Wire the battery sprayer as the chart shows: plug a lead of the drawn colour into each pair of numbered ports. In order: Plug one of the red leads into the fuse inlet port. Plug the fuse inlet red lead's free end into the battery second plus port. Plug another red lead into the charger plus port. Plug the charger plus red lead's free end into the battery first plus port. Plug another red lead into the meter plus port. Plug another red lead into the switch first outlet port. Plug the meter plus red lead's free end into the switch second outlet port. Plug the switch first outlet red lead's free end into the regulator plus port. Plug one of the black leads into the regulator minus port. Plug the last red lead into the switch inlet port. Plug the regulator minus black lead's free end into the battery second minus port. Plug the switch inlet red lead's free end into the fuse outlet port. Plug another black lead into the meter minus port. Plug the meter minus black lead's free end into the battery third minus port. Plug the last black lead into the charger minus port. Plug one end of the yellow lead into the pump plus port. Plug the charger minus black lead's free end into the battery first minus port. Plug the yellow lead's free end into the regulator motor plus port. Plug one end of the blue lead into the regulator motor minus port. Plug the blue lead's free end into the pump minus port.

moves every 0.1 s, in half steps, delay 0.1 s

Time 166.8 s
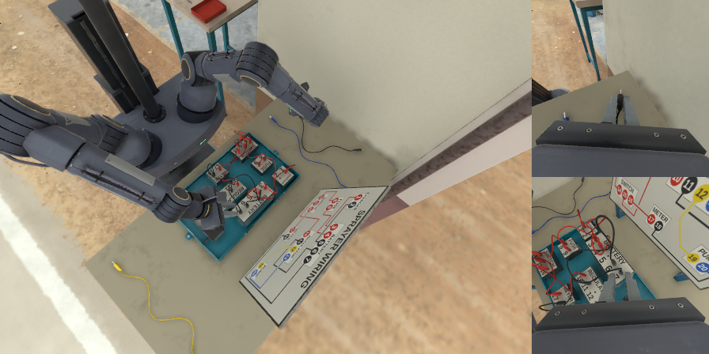C568 R485693298554583513523501403017e391604316 L542722422480568570596500528010e499626381

R450466477493522532500 L482468416465492490500
R438496468495522532509 L481470414466492489500
R432514465495522532500 L480472412465492487500
R432520465498522533500 L480472412465492487500e461460533
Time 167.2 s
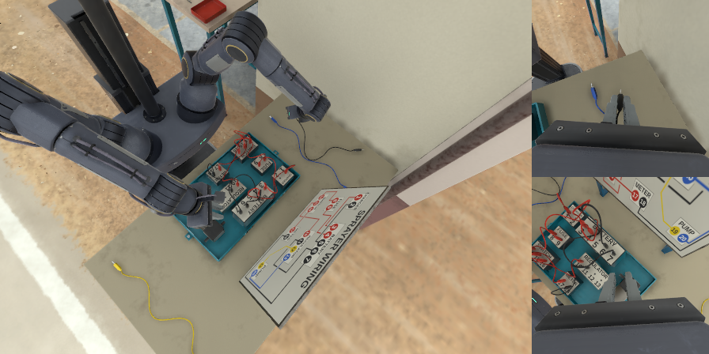C568 R473691292534594502506500400017e389601322 L539715403483585549594500533010e491614390

R434522468500522532500 L481472417465492487500e463466532
R433522467501522534500 L481472414465492487500
R430522466501522534500 L480470412464492486500
R430522466503522533500 L480470412464494486500
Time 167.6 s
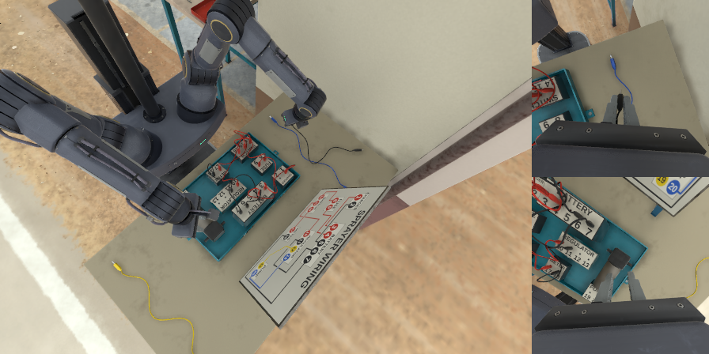C568 R459695285511599499490500400026e393602322 L535709385490596525592500538010e483607397

R431522468504522532500 L482472416464494486500
R434522468506522531500 L482474416467492486500
R433522467507522533500 L481472414466492485500
R433524467509522532500 L480472412466492485500
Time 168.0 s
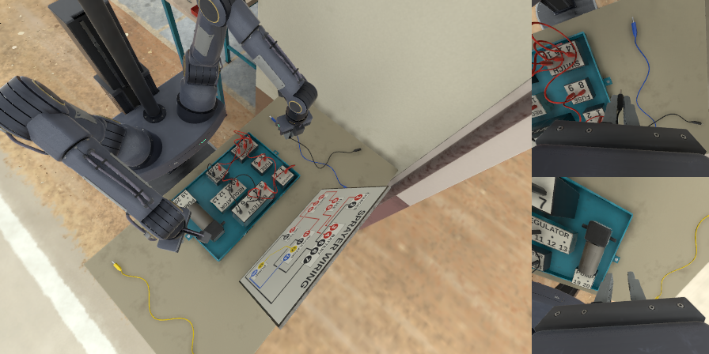C568 R445700277487599504474500404026e399604319 L531704366500600500590500543010e477603405

R434522468511520531500 L480472415468492484500
R433522467511522533500 L481472414467494482500e475490512
R433522467511522531500 L481474414467494482500e474490508
R433522467512520530500 L482482419467492482500e480494502
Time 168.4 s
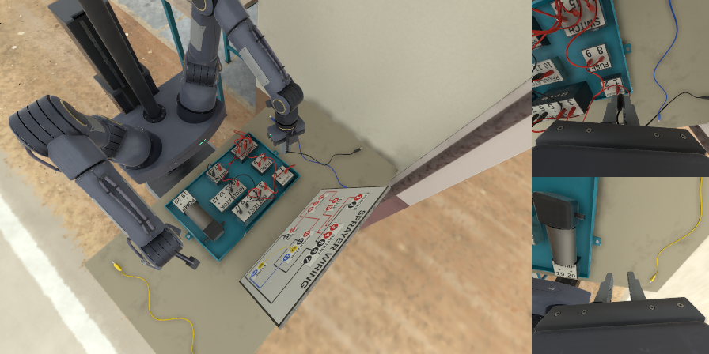C568 R431705270467593515459500409026e407609313 L527698348513597477588500548010e472600408

R432522465514522529500 L484518435467492482500e494500494
R433522467516522528500 L490558462467494482500e515508487
R435522470516522528500 L498576488473494485500
R438522471517520527500 L500574500480496488500
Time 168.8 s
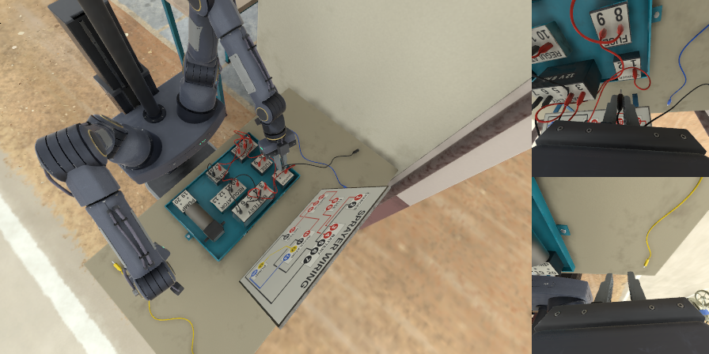C568 R417710263452582532445500417026e414619303 L525707338526587458585500552010e474601406

R449518474514514520500 L500560504489498493500
R460512481509508511500 L500542504
R477504492503504505500 L498522504
hold
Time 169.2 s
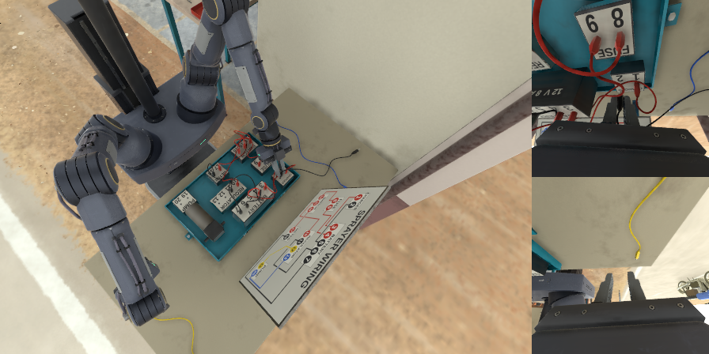C568 R408713259447574542438500421026e416627296 L525717338529584454585500553010e482604404

L499500503
hold
R497500502
R485508502502500503500 L501502502499500498500
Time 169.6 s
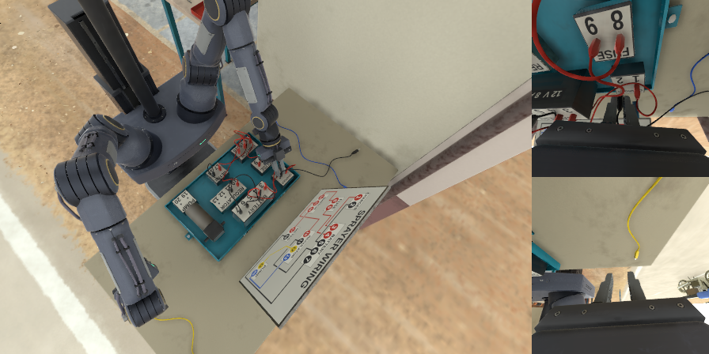C568 R408713259447574542438500421026e416627296 L525717338529584454585500553010e482605404

R469518499504502507500 L501504502
R451532498510502513500 L501508502497500499500
R436542497515502519500 L499508503
R435548498516502521500 L499508503
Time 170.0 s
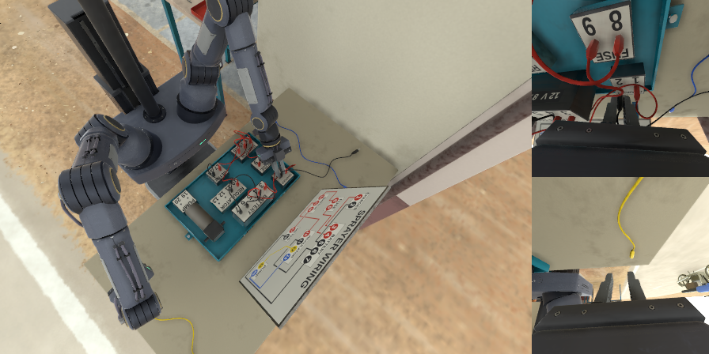C568 R399719258441566547437500422026e417633291 L526719338530583453585500553010e484605404

R438550500515504519500 L498508501
R456544504512502514500 L498508501
R477536504507500508500 L499510503
R493520504 L501506502
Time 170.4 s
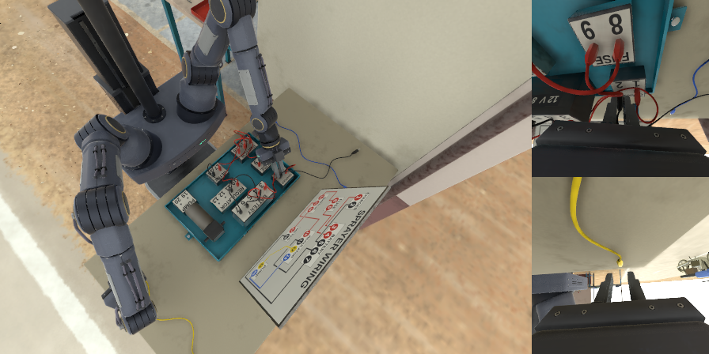C568 R390729258436555554436500423026e418644284 L525720338530583452585500553010e486606403

hold
hold
hold
hold
R498506504500502500500 L501510502
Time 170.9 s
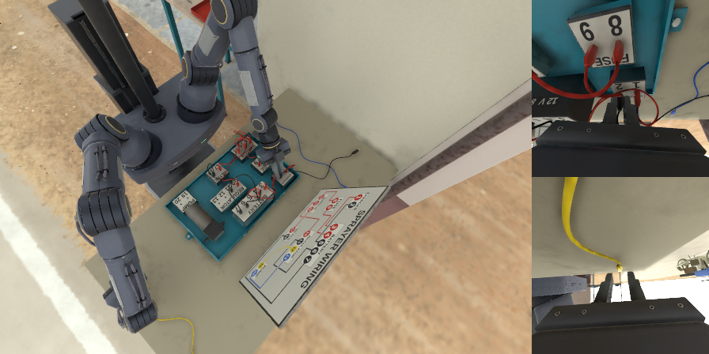C568 R389730258436555553436500423026e418645284 L525721338529583453585500553010e486606403

R495514507e508512498 L501518502
R496516505 L501522502502500499500
R501512502 L501526502503500501500
hold
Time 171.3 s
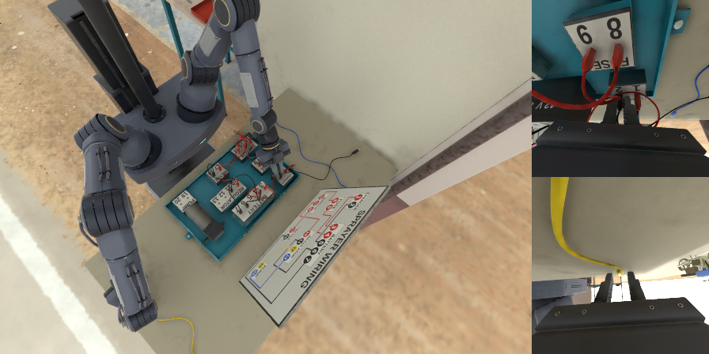C568 R389733259436555554436500424026e419647283 L525723338530582452585500553010e488608402

hold
hold
R501498502498500501474
hold
R501498502500500500500
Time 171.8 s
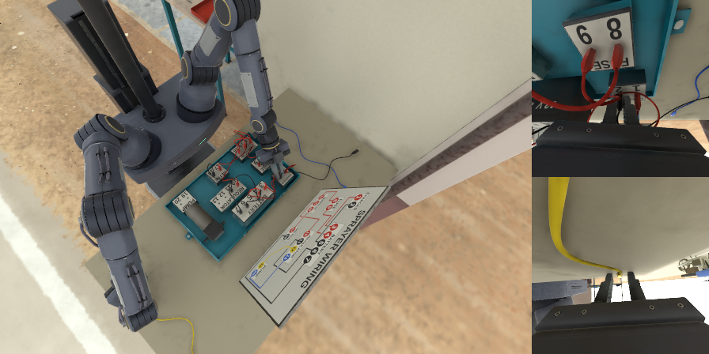C568 R389734259436555554436499424026e419647283 L525723338530582452585500553010e489608403

hold
hold
hold
hold
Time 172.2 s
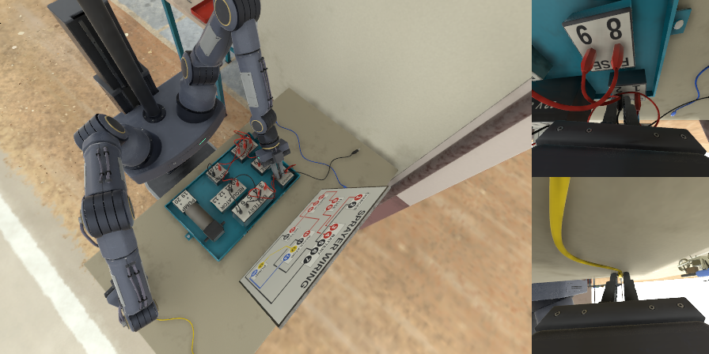C568 R389733259436555554435500424010e419647283 L525723338530582452585500553010e489608403

hold
L501514502
L499504503
L499498503
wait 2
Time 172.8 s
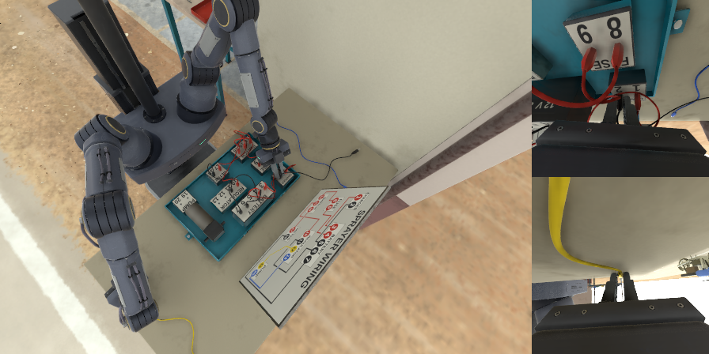C568 R389733259436554554435500424010e419647283 L525723338529583453585500553010e487607402

hold
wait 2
L500498504
hold
hold
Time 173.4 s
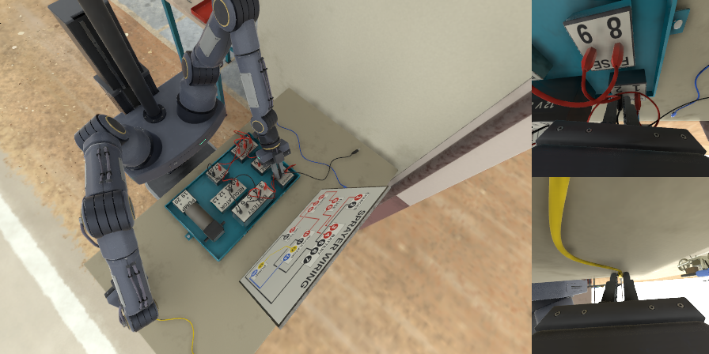C568 R389733259436555554435500424010e419647283 L525723338529583453585500553010e487607402

L499498503
hold
hold
hold
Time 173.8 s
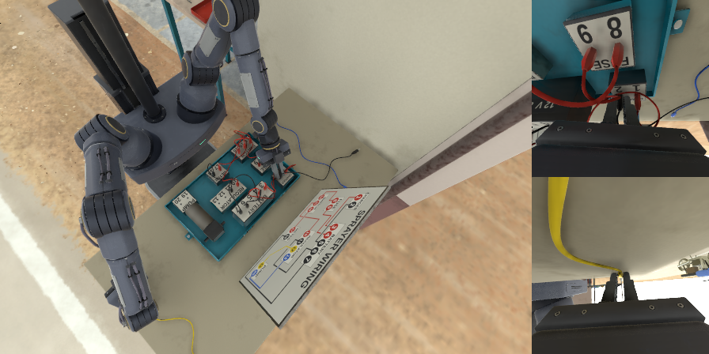C568 R389733259436555554435500424010e419647283 L525723338529583453585500553010e487607402

hold
hold
hold
hold
L499498503500500500510
L499498503500500500507
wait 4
R498494501 L499496503
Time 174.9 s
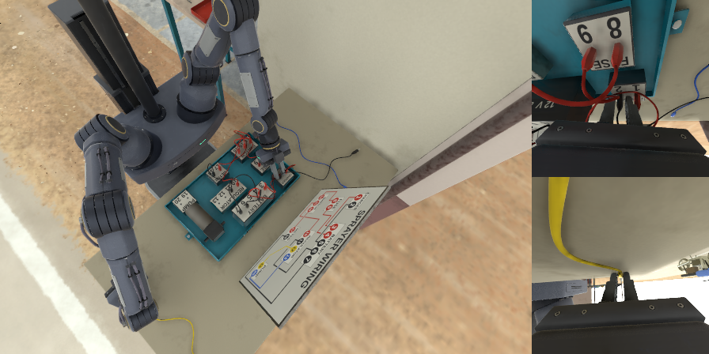C568 R389733259436555554435500424010e419647283 L525722338529583453585500553017e487607402

R503480501499498498500 L497482506
R507466501497494495500 L495464512
R515456506491486489500 L491446517505506502500
R519456512486478483500 L489438518512514505500
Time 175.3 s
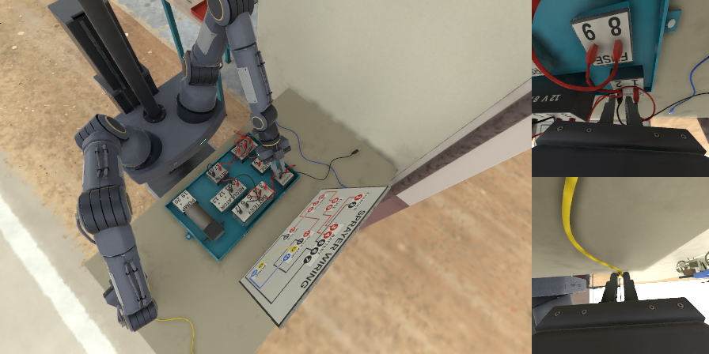C568 R391728259436559549439500420010e419640287 L524716340528584454586500552017e481603406

R523464521485476478500 L491436517517520509500
R528472530487474477500 L494438517520524512500
R531478535486474476500 L499438519524528510500
R532482537488474475500 L505440520526528509509
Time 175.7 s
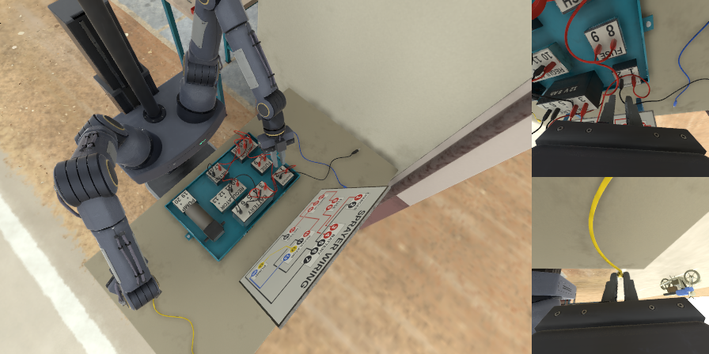C568 R396721264439573530455500411010e414623299 L523703344515591462593499536017e475600413

R532484537491474475500 L512442521526528509500
R531486538491474475500 L520446523525526507500
R531488538492474474500 L525450525525526507500
R532488540494474473500 L530454529525528504500
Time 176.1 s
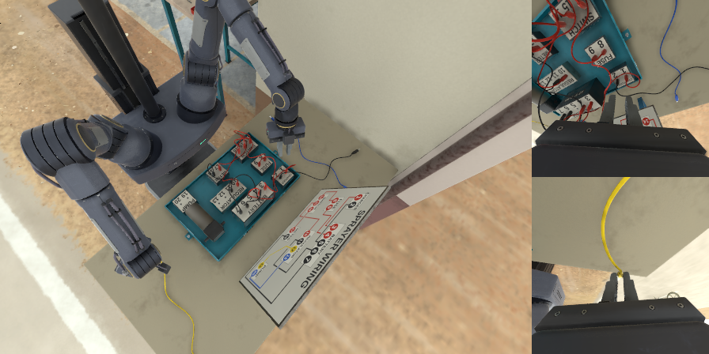C568 R403719272450585514474500404010e405611309 L527691348504597478599500517026e476600413

R531488538494476473500 L536464535525528504500
R532488540496474472500 L541474541526528501500
R533488539496474472500 L544482542525528500500
R532488537499474473500 L546486541527528499500
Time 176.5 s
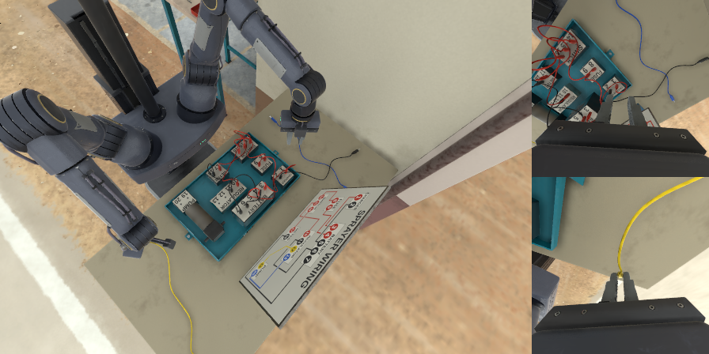C568 R410716280466594502493500400010e393604317 L536685356500600496600500496026e480603408

R530488536501474474500 L546490541526526497500
R531488538501474474500 L547494542525526495500
R532488540502474471500 L548498544525528495500e513514470
R531488538503476473500 L547500542526528492500
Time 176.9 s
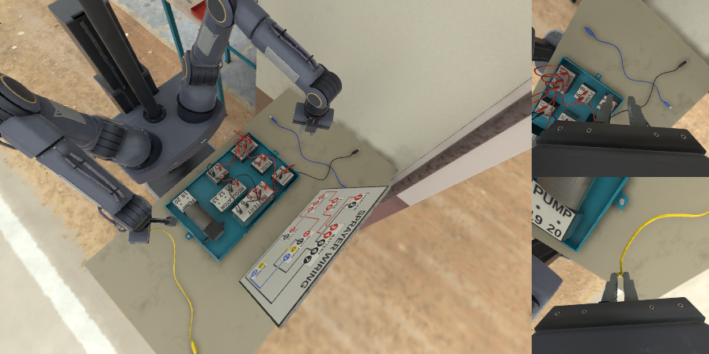C568 R417714288485599498512500401010e381601323 L546684364503599514597500476026e484606403

R531488538505474472500 L547502542525528491500
R531488538506474474500 L545504543525526491500
R531488538508474473500 L547508542524528489500
R533488539510474474500 L544518537524528489500
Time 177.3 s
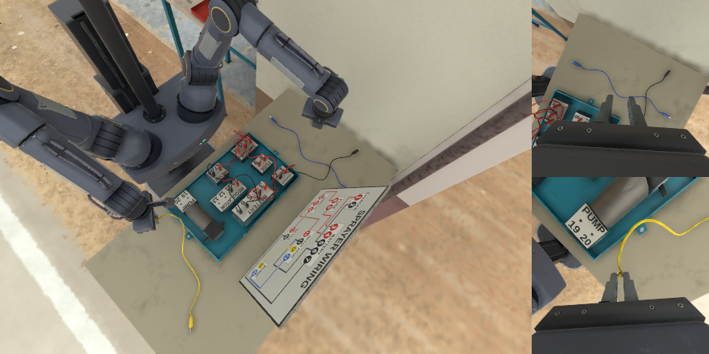C568 R424712295504600501530500405010e372601326 L556685373514594530590500457026e486608399

R532488540511474475500 L535534533523528487500
R532488537511474475500 L525546525522526485500
R531488538511474475500 L517554518519528485500
R531488538514474476500 L515556514519528485500
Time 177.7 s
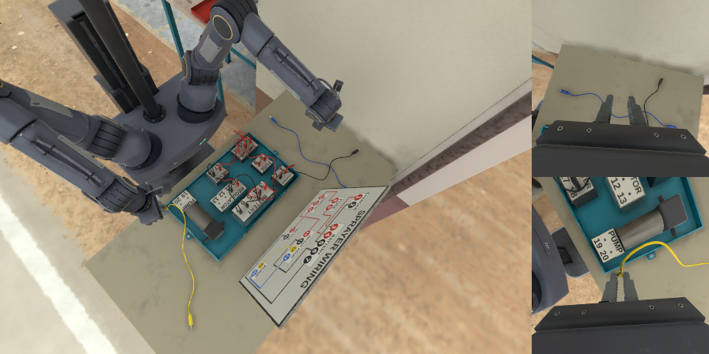C568 R431710303521597512548500412010e368601327 L563694378530587540580500440026e486609395

R531488538515474478500 L512558514520528482500
R531490538515474478500 L513558511517526481500
R531492538518474479500 L512558514517526481500
R531498538518474479500 L512556514515526482500e484526443
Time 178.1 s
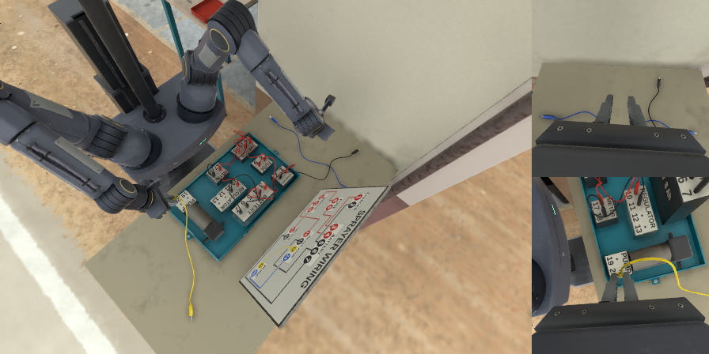C568 R437708311532591528564501423010e370601326 L566707381549576543566500425026e485613387

R527514531515478482500 L510548510511520487500
R518530524513484486500 L507534508507512492500
R509538516507490492500 L504518507
R501534506
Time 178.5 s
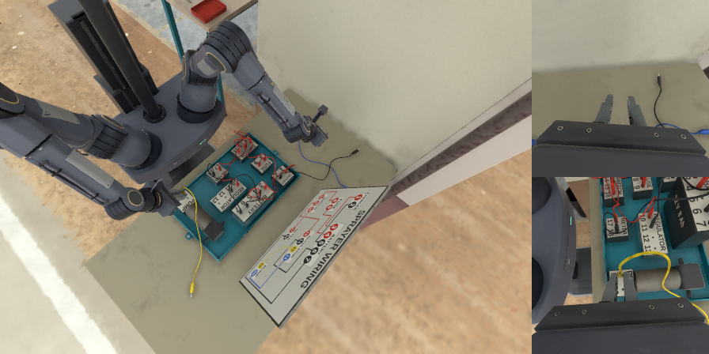C568 R442713316537584540573500432010e379603319 L568715382558569542558500419026e483617378

R499518503
R498506501500500500500
hold
hold
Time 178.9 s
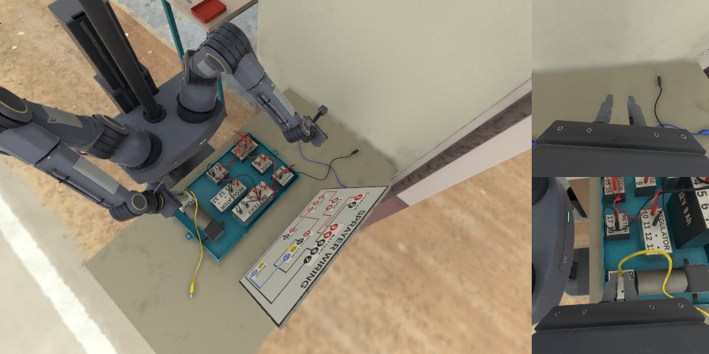C568 R442716316537584540573500432010e381603317 L568714383558569542558500419026e483617378

hold
R499498503
L498500501
hold
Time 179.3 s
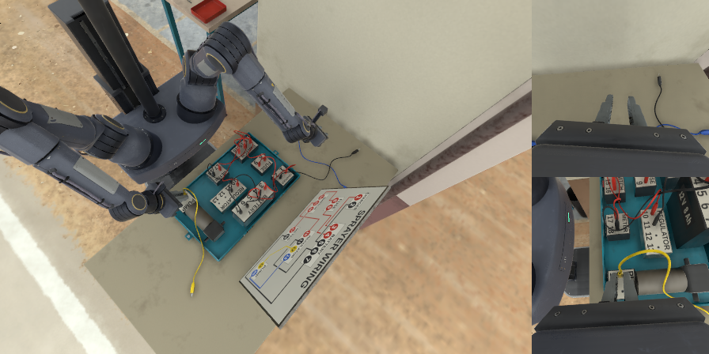C568 R442716316537584540573500432010e381603317 L568714383558569542559500419026e483617378

hold
L498498501
hold
R500500500 L506500499499500498500
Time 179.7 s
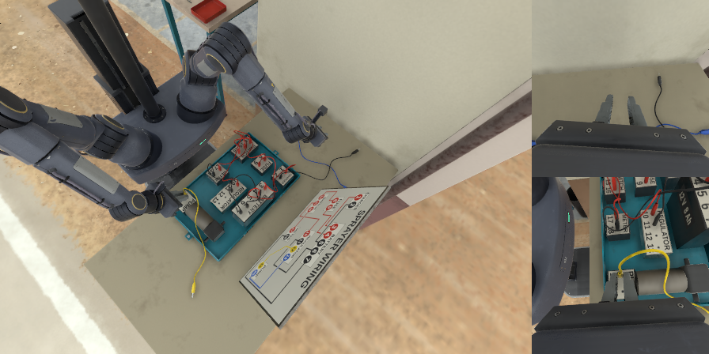C568 R442716316537584540573500432010e381603317 L568714382558569542558500419026e483617378

R500502500501500497500 L518504495501502497500
R500506500 L535510489502502496500
R498508501 L551514485504502495500
R500508500 L567518480505500493500
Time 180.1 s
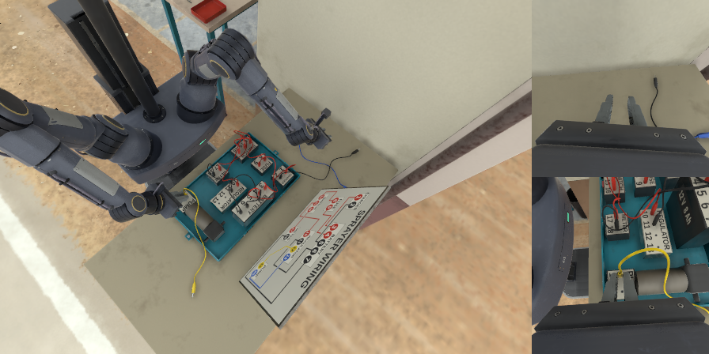C568 R442717316538583541573500432010e381604316 L574716380560567543558500418026e487622375

R501508502 L580520475504502491500
R499508503e516502496 L588522473506502490500
R497510502 L591524474506502490500
R499508503 L585528475506504490500
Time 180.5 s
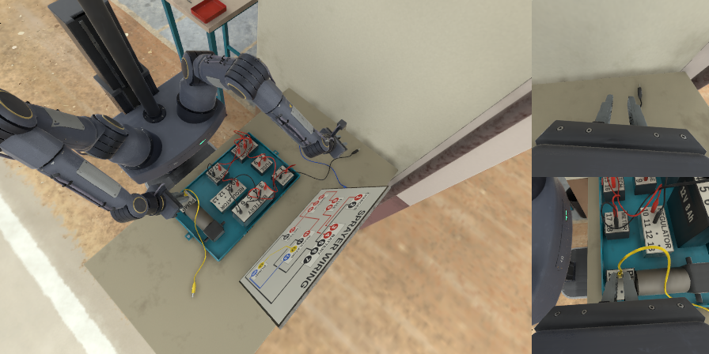C568 R442719316538583541573500432010e384604315 L593722374565561545557500418026e498636370

L572528480504504491500
L555530487503502494500
L532530496502502496500
L513524499501502497500
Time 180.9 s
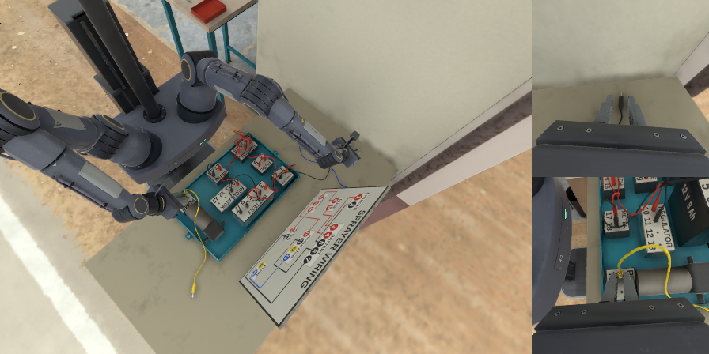C568 R442719316538583540573500432010e384604315 L605728371568557546556500417026e505649368

hold
L501500502
hold
hold
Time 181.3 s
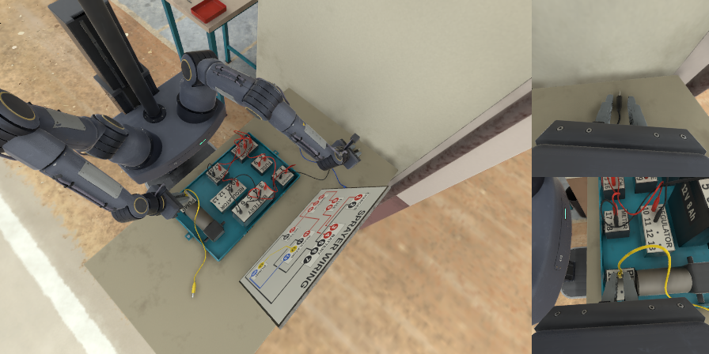C568 R442719316538583540573500432010e384604315 L606730372569557546555500417026e506650367

R498510501 L502508503501496497500
R498518501 L504518507502492496500
R499522503 L503520505502494496500
R499522503 L501512502
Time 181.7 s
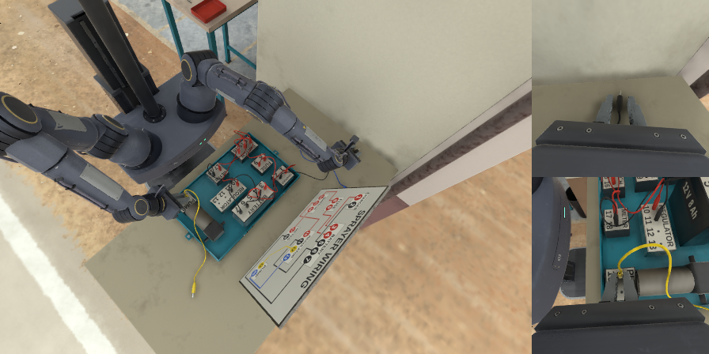C568 R442721316539583541573500432010e385605313 L606733372568555549559500419026e507655366

R499520503
hold
hold
L498498501500500500474
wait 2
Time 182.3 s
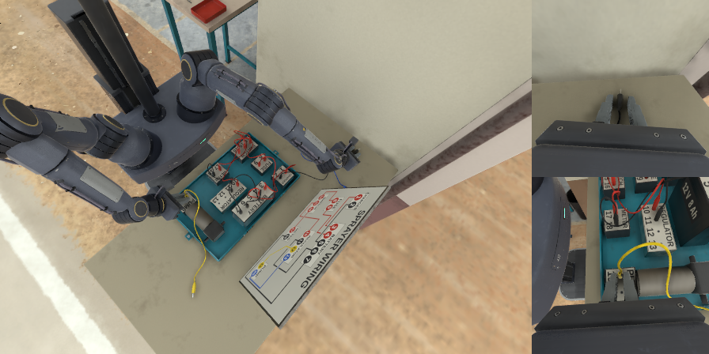C568 R442721316539582542573499432010e385606312 L606734372568554549559500419026e507655366

hold
hold
hold
hold
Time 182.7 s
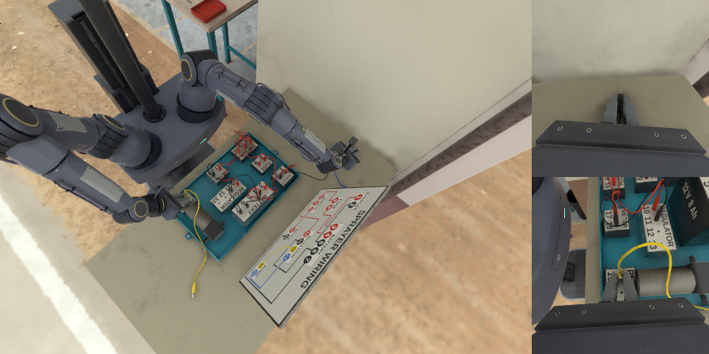C568 R442721316539582542573499432010e385606312 L606733372568554549558500419010e507655366

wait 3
R499514503
R499504503
R499498503
hold
R498498501
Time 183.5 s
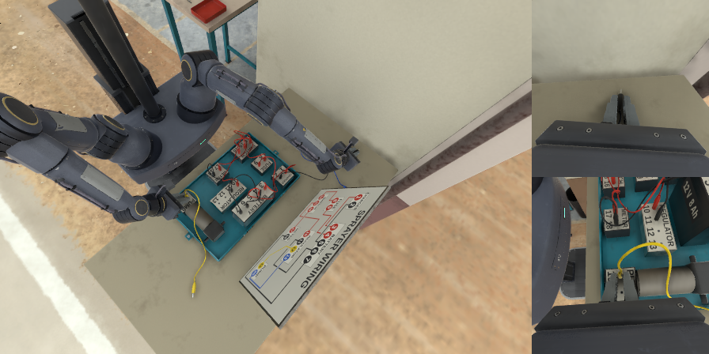C568 R442721316538583540573500432010e385605314 L606734372568554549559500419010e507655366

hold
hold
R498498501500500500510
R498498501500500500507
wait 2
